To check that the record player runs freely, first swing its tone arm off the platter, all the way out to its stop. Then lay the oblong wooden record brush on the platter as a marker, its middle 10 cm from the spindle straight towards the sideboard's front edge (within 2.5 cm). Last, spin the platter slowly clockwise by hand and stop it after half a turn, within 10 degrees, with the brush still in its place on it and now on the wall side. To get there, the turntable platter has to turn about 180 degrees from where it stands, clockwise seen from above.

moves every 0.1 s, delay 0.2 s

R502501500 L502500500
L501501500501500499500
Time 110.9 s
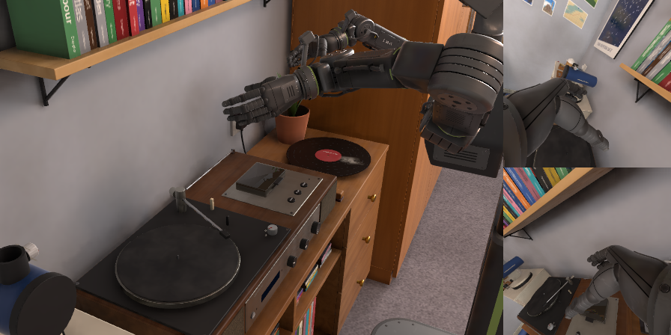C529 R533610600463542417409502541080t513490603i518589604m503590605r489590602l476588586e634627655 L490591484413533536538500593081t513510603i518411604m503410605r489410602l476412586e578560429

R502501501 L501507498505500497500
L500517496512499492500e490508497
R503500500 L500531494522497486500e490513494
R502500500 L499544494533495479500e489519491
L500556499545493472500e487527487
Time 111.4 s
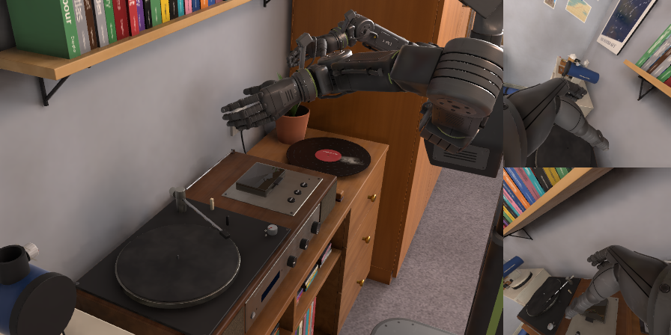C529 R533610600464542417409502541080t513490603i518589604m503590605r489590602l476588586e634627655 L489594484414534538537492592081t513510603i518411604m503410605r489410602l476412586e577561429

L502563507557491467500e484534485
L505564518568488463500e482540484
L507559530578484460500e479546485
L506549541586478457500e476552486
L500536548591472454500
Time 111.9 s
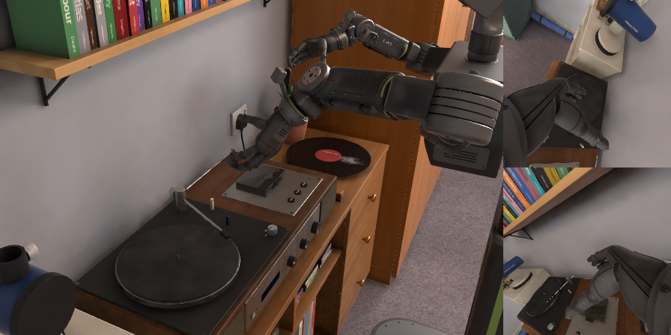C529 R533610600464542417409502541080t513490603i518589604m503590605r489590602l476588586e634627655 L489617486423534554511424564081t513510603i518411604m503410605r490410602l476412586e576571423

L491522550594467451500
L479513545594462448500
L467509536591457445500
L456513525585453443500
L450523515577451441500
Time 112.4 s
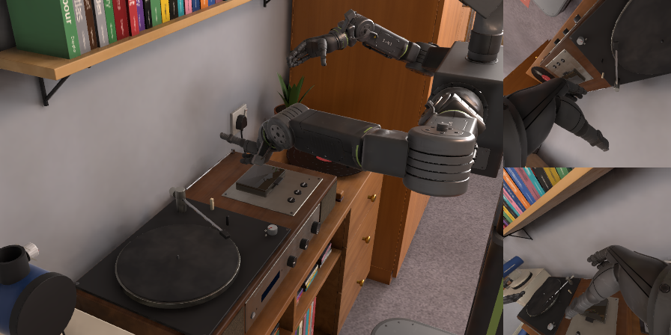C529 R533610600464542417409502541080t513490603i518589604m503590605r489590602l476588586e634627655 L487628502416515552458421456081t513510603i518411604m503410605r490410602l476412586e568589419

L450536508568451441500
L454548504559452443500
L462557502549455446500
L471562502539459450500e468533528
L482562503530464456500e471524527
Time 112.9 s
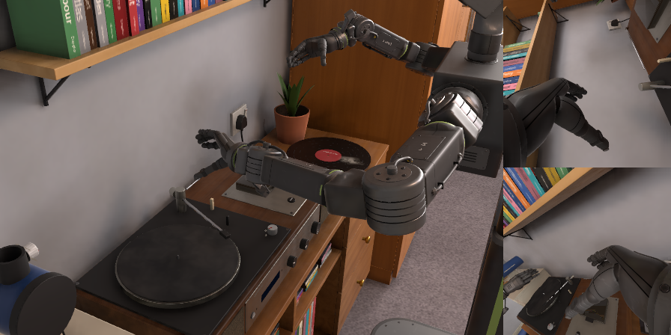C529 R532610600463542417409502541080t513490603i518589604m503590605r489590602l476588586e634627655 L467638508414546522493532406081t513510603i518411604m503410605r490410602l476412586e556608423

L490555503522469463500
L496544503516476471500
L500532502510483479500
L502520501506489487500
hold
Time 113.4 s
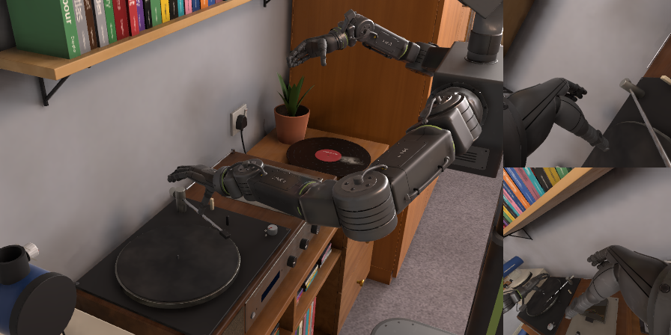C529 R533610600463542417409502541080t513490603i518589604m503590605r489590602l476588586e634627655 L459663508446583515563551441081t513510603i518411604m503410605r490410602l476412586e546617431

hold
hold
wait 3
L503500501
L504500501
hold
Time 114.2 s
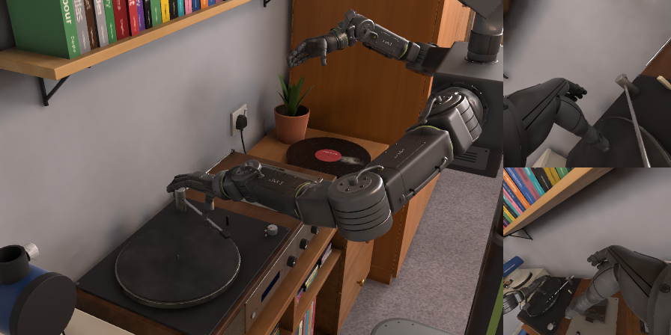C529 R533610600464542417409502541080t513490603i518589604m503590605r489590602l476588586e634627655 L460666508452587514571548448081t513510603i518411604m503410605r490410602l476412586e545619433

hold
hold
L503508500
L503516501
L503525501500501500500
L505530502
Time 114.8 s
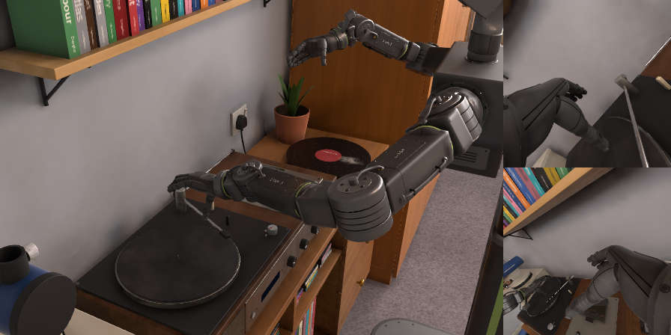C529 R533610600464542417409502541080t513490603i518589604m503590605r489590602l476588586e634627655 L460667508452587514571548448081t513510603i518411604m503410605r490410602l476412586e545619433

L510526505
L517520509
L521511514
L524506516
L524502518e495507508
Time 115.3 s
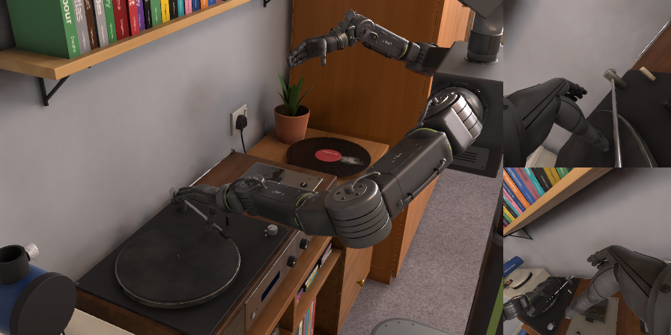C529 R532610600464542417409502541080t513490603i518589604m503590605r489590602l476588586e634627655 L462676510452587515570548447081t513510603i518411604m503410605r490410602l476412586e545624434

L523501519e494506509
L522500521
L521501521
L518500520
L515500517
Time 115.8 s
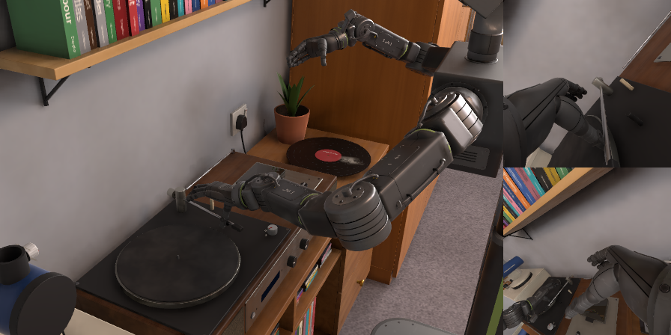C529 R533610600464542417409502541080t513490603i518589604m503590605r489590602l476588586e634627655 L470678517452587515570548447081t513510603i518411604m503410605r490410602l476412586e545625435

L511500513
L509500511
hold
hold
hold
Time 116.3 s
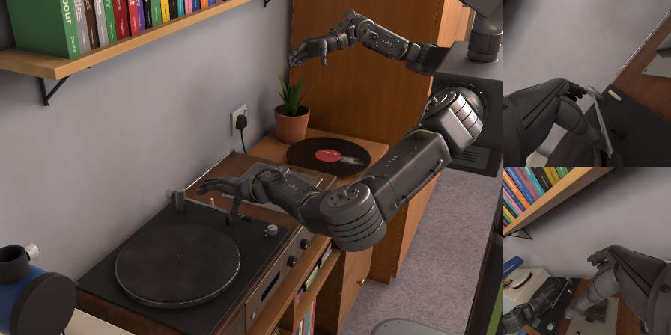C529 R533610600464542417409502541080t513490603i518589604m503590605r489590602l476588586e634627655 L475678523452587515570548447081t513510603i518411604m503410605r490410602l476412586e543628438

L503500501
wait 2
L501492499t502498501i500502501m500503500r500503500l500502501
L502483499499500500500t502492501i500508501m500508500r500508500l500506503
L509472504498502501500t502494501i500506501m500501500r500506500l500504502
L519468511496506501500t501481503i500509502m500506500r500506500l500504502
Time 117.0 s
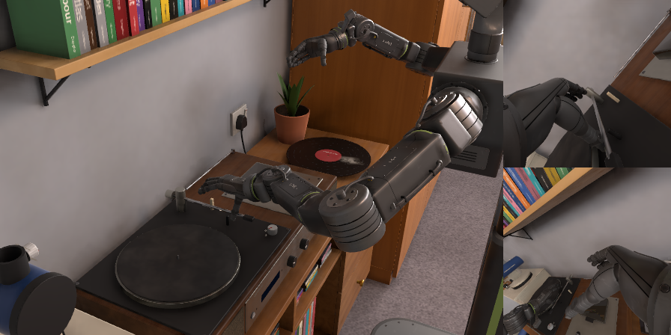C529 R533610600464542417409502541080t513490603i518589604m503590605r489590602l476588586e634627655 L476677524452587515570548447081t511510603i518411604m503411605r490411602l476413586e543628438

L532477523493511502500t501467499i500516501m500511500r500505500l500503502
L543490533490516503500t500501499i500500499m500502500r500502500
L550502540488520504500t500510498i500497498m500501500r500502500e487507518
L553508543487522504500t499508499i500502499m500507500r500509500l500508502e485509522
L554509544487523504500t500504499i500501500m500504500r500503500l500503501
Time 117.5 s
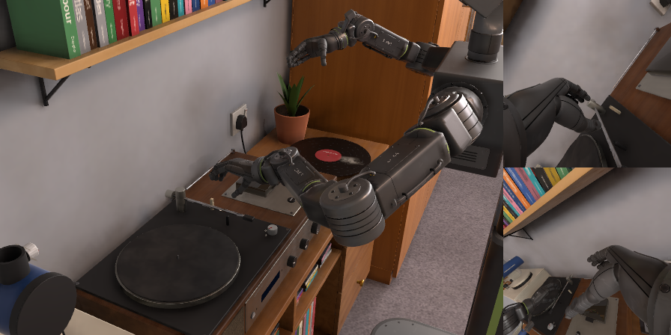C529 R533610600464542417409502541080t513490603i518589604m503590605r489590602l476588586e634627655 L482668528452587514566546440046t513484606i518428607m503422605r490420602l476419589e542625437

L555509545487523503500t500504500i500498500m500499500r500498500l500498499
L555509545487522503500
L555509545487522503500t500503500
L555509544487522503500e481511542
L555510544487523503500e481509546
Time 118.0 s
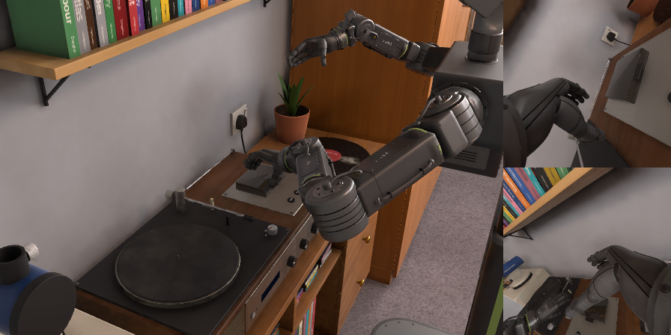C529 R533610600464542417409502541080t513490603i518589604m503590605r489590602l476588586e634627655 L501671545452587513543536417063t513498605i518423606m503423605r490422602l476421590e537629446

L555509544487523504500e481507550
L555510544486523504500
L555510544486522504500
L555510544486522503500
L555509544487522503500
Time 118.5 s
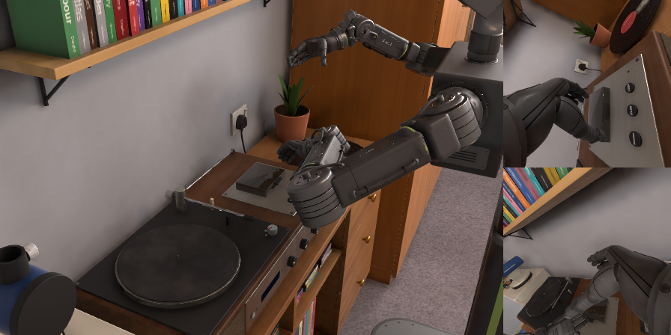C529 R533610600464542417409502541080t513490603i518589604m503590605r489590602l476588586e634627655 L524675564451587512511519403066t513500605i518422605m503422605r490421602l477420590e529633464

L555509544487523503500e495498565
L555509544487523504500e498494567
L554510544487523504500
L553514543487522504500
L551520542487521503500
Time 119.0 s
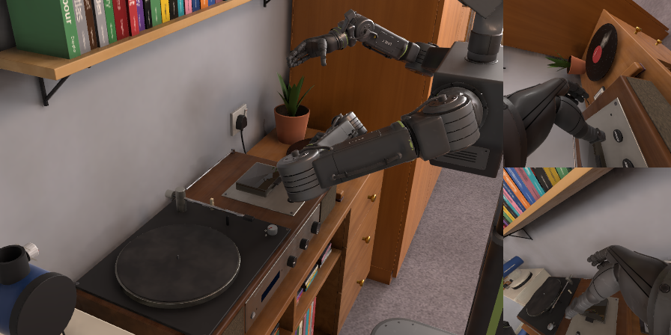C529 R533610600464542417409502541080t513490603i518589604m503590605r489590602l476588586e634627655 L544679582450586510481501402066t513500605i518422605m503422605r490421602l477420590e526635490

L544532537490516502500
L536544531494511501500
L525553522
L516556515e520527512
L509549509
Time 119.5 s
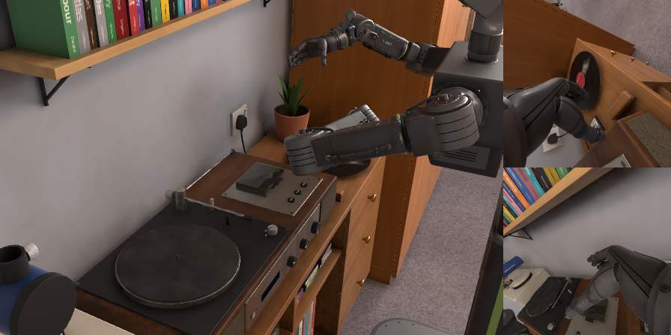C529 R533610600464542417409502541080t513490603i518589604m503590605r489590602l476588586e634627655 L562688598449586509457484411066t513500605i518422605m503422605r490421602l477420590e531636514

L506537505
L503523502
L502512501
hold
hold
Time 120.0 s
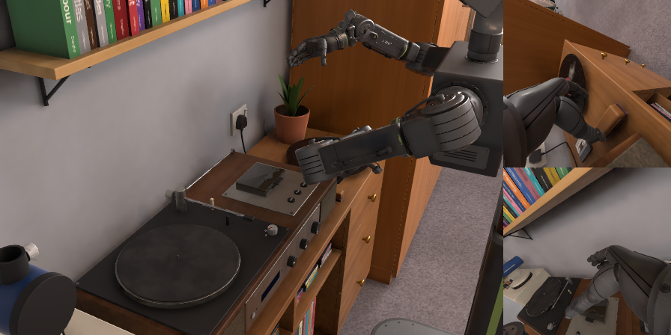C529 R533610600464542417409502541080t513490603i518589604m503590605r489590602l476588586e634627655 L566705602450586510455484412066t513500605i518422605m503422605r490421602l477420590e538645518

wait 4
L501501500
hold
hold
L498506500
L495511501
L492518501
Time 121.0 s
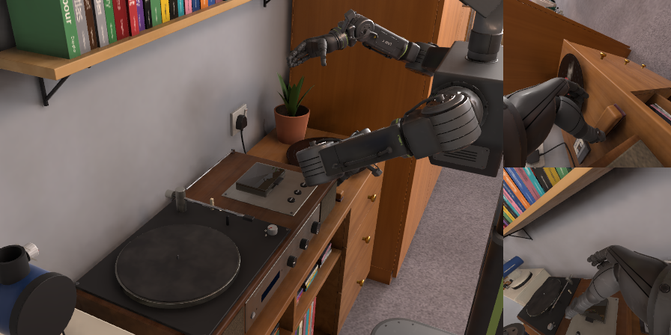C529 R533610600464542417409502541080t513490603i518589604m503590605r489590602l476588586e634627655 L566706602450586510455484412066t513500605i518422605m503422605r490421602l477420590e538645518

L490522502
L491523502
L493521503
L495517503
L497514503
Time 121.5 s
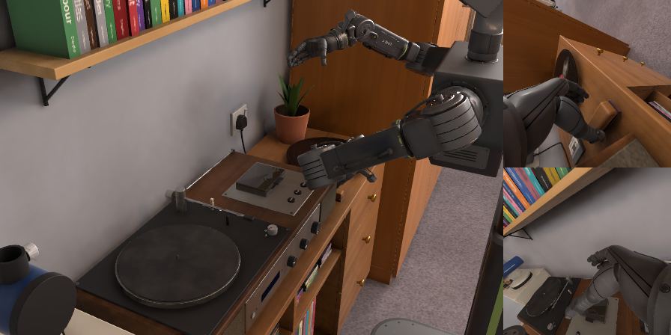C529 R533610600464542417409502541080t513490603i518589604m503590605r489590602l476588586e634627655 L563712603450586510455484412066t513500605i518422605m503422605r490421602l477420590e539647517

L498510501
hold
hold
L501501500
hold
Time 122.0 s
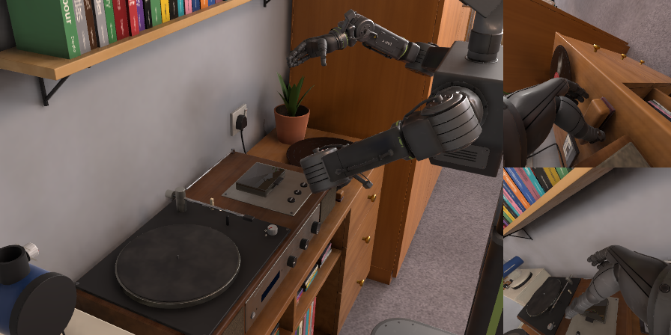C529 R533610600464542417409502541080t513490603i518589604m503590605r489590602l476588586e634627655 L561717603450586510455484412066t513500605i518422605m503422605r490421602l477420590e541649517

hold
Lt500495500i500505500m500505500r500505500l500512502
Lt500490500i500511500m500511500r500511500l500517502
Lt500489500i500512500m500512500r500512500l500516501
Lt500490500i500512500m500512500r500512500l500513500
Lt500490500i500512500m500512500r500512500l500506500
Lt500490500i500512500m500513500r500512500l500506500
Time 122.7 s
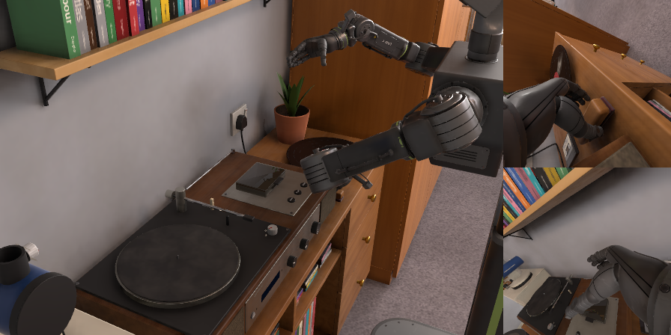C529 R533610600464542417409502541080t513490603i518589604m503590605r489590602l476588586e634627655 L561717603450586510455484412048t513492605i518432605m503431606r490431602l476436592e541649517

Lt500490500i500506500m500506500r500505500
Lt500500499i500502500m500503500r500506500
Lt500493498i500505498m500501498r500505500l501503500
Lt501486496i500509497m500503498
Lt501481495i500510497m500504498
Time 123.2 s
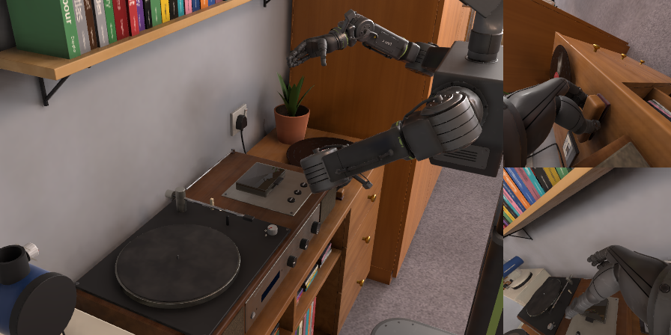C529 R533610600464542417409502541080t513490603i518589604m503590605r489590602l476588586e634627655 L561717603450586510455484412028t513483605i518442606m503444606r490444602l476445592e541649517

Lr500504499
Lt501482496i499511497m500504499l500501500
hold
hold
L502492499
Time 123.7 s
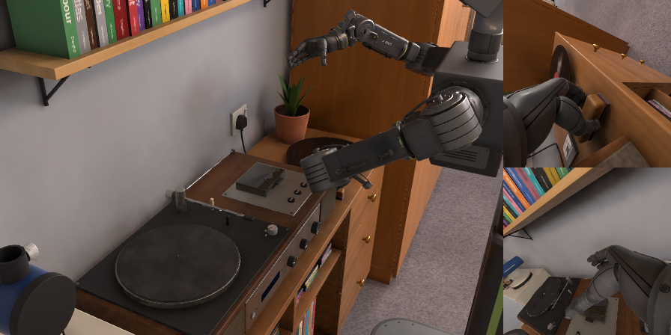C529 R533610600464542417409502541080t513490603i518589604m503590605r489590602l476588586e634627655 L561717603450586510455484412026t513482604i518443605m503445605r489447603l477447592e541649517

L503482499
L502466498500499500500
L501453497500497500500e483475500
L497441495499493500500
L493434492499489501500
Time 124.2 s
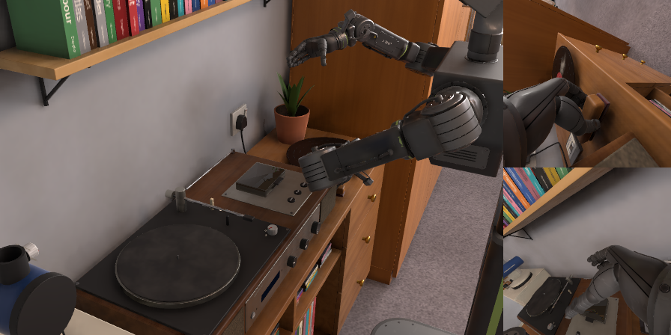C529 R533610600464542417409502541080t513490603i518589604m503590605r489590602l476588586e634627655 L561713603450586510456485412026t513482604i517443605m503445605r489448603l477448592e539648516

L487431487499486501500
L481433480500484501500
L473442468500483500500e475462476
L468454457500482500500t499482495r501504498e472452468
L463467447499482500500e472444460
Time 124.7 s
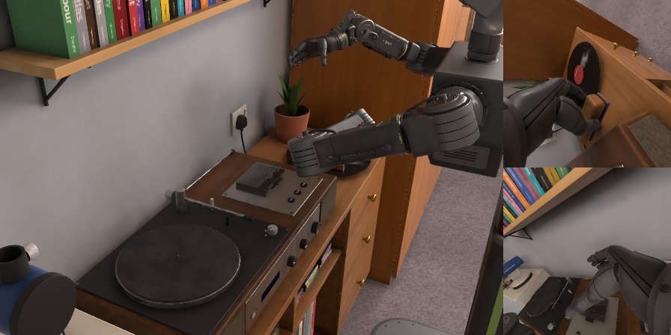C529 R533610600464541417409502541080t513490603i518589604m503590605r489590602l476588586e634627655 L557688599449586503468484407026t513482604i517443605m503445605r489448603l477448592e532636515

L461478441499482500500e476449451
L459485438499482500500e482462442
L459488437499482500500e488475435
L459489436499482500500e494482431
L459490436499482501500
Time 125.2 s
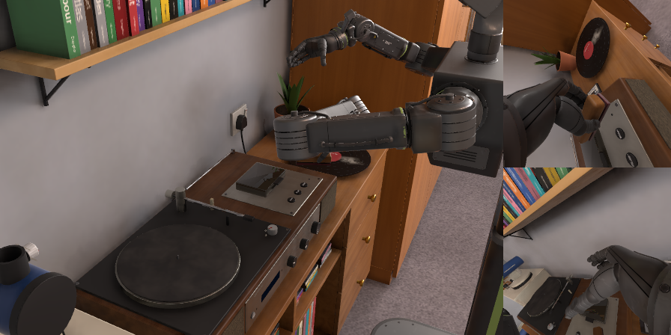C529 R533610600464541417409502541080t513490603i518589604m503590605r489590602l476588586e634627655 L544675582449586493488485402026t513482604i517443605m503445605r490448602l477448592e522618499

L459491436499482501500
L459493436499482501500
L459494435499481500500
L459495435499479500500e519490436
L459496434499477500500
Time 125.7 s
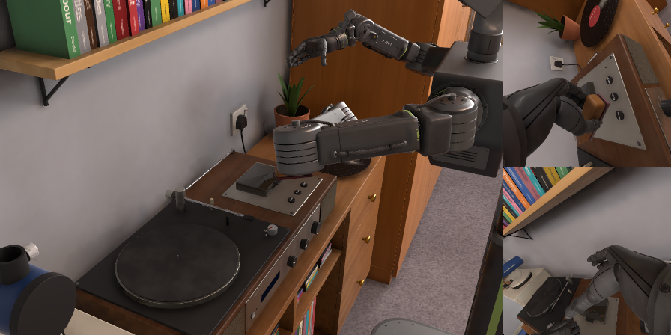C529 R533610600464541417409502541080t513490603i518589604m503590605r489590602l476588586e634627655 L527671554453586480514485402026t513482604i517443605m503445605r490447602l477448592e522613472

L459497435499477500500
L460499434499477500500
L460499435499477501500
L460499434499477501500
L459499434499477501500
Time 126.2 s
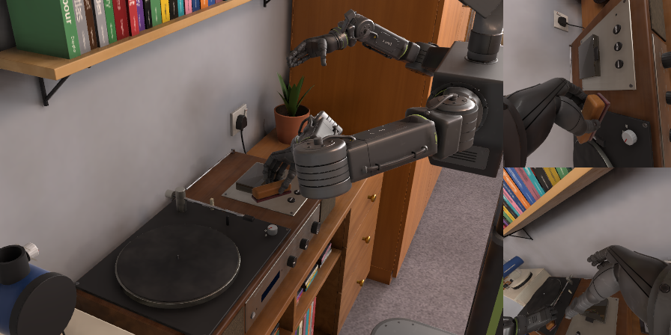C529 R533610600464541417409502541080t513490603i518589604m503590605r489590602l476588586e634627655 L510669528461586467541484410026t513482604i517443605m503445605r490447602l477448592e532610448

L459499434500477501500
L460499435500477500500
L460499435500477501500
L460501436499477501500
L463511440499480501500
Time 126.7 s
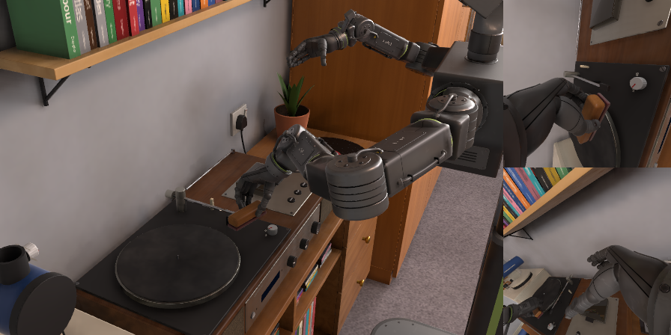C529 R533610600464542417409502541080t513490603i518589604m503590605r489590602l476588586e634627655 L495669502472586457566484427026t513482604i517443605m503445605r490447602l477448592e544609432

L468522448499484501500
L478531462500490501500
L487534476t498482495
L494529488
L499522495
